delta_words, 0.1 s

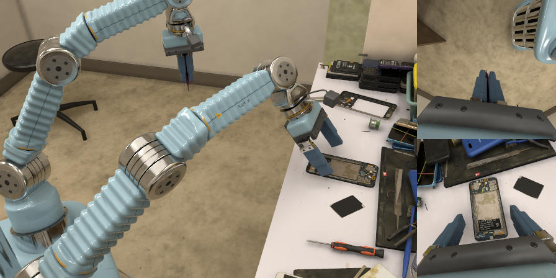R 228 660 759, 54 80 -24, -41 0 -91, 94. L -93 584 1011, 1 100 0, -98 1 -20, 7. Camera 695, -4 62 78, 100 6 0

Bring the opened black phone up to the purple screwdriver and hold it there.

R right 0 tipaway 0 L left 1 down 3 tipaway 0 close 7
